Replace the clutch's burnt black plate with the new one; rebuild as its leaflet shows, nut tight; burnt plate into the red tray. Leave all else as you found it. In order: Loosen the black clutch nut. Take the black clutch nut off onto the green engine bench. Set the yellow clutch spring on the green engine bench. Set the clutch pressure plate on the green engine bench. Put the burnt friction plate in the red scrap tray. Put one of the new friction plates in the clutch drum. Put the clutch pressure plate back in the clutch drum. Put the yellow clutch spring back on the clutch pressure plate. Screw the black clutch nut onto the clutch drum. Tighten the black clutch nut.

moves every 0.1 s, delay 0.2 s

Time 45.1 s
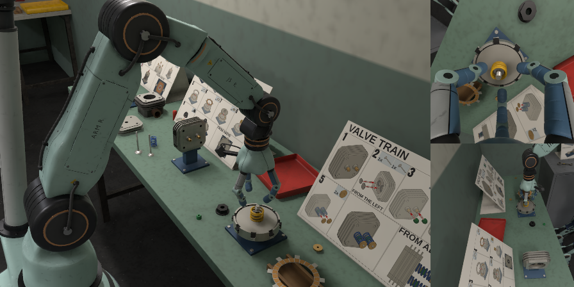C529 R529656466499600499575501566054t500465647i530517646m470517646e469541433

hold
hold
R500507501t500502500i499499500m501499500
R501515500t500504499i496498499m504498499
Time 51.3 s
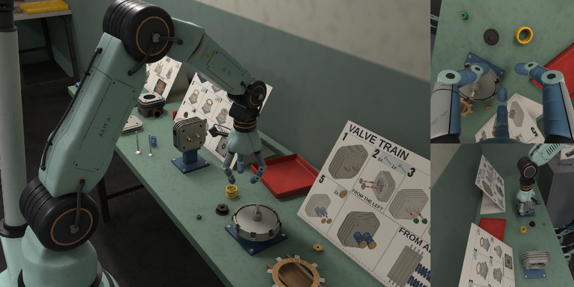C529 R524656484499600500583501555048t500468647i527516647m472516647e469542438

R513501466500506500500
R509501476499504500500
R504500487
R501500496
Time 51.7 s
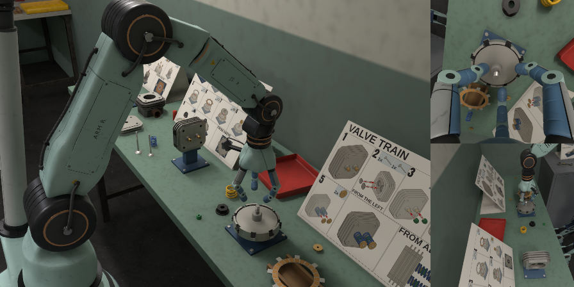C529 R530656466499600499588501547048t500468647i527516647m472516647e470541433

R500500500500500499500
hold
R500500500
Rt500502500i499499500m502499500
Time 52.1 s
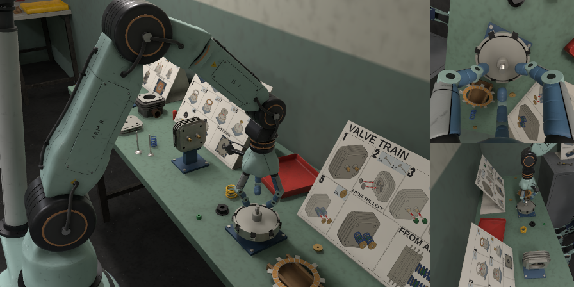C529 R531656465500600499588500547048t500468647i527516647m472516647e470541433

R500507500t500504499i495497499m505497499
R500515500t500502500i499499500m502499500
R501520500
R501522500
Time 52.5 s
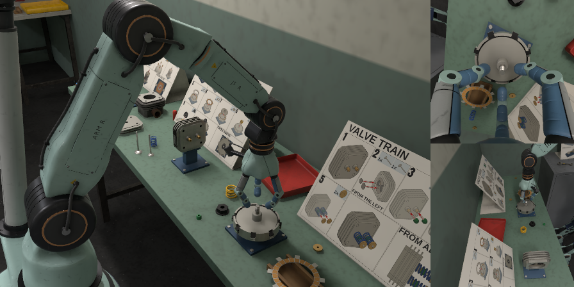C529 R531660465500600499588501547042t500471646i525514646m475514646e471542434

R500520500
R499516500t500504500i496498500m503498500
R500510500t500512500i489494500m510494500
Rt500512500i489494500m510494500
